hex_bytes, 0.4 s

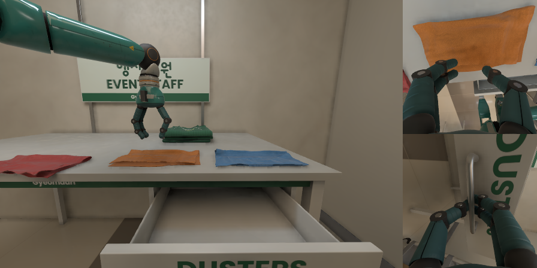R 68 304 158, 1 31 95, 0 -95 31, 0, tips 0 -3 143, 12 4 145, -12 3 145. L -161 66 439, 1 100 1, 99 0 -17, 45, tips 0 32 145, 12 -30 146, -12 -30 147. Base. Head 0 9. Camera 959, 0 15 99, 100 0 0

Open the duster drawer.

7F17CF7487F27FE7FCFFF800800800800800800800800800800800800800800800A4E800800800800800800800800800800800800800800
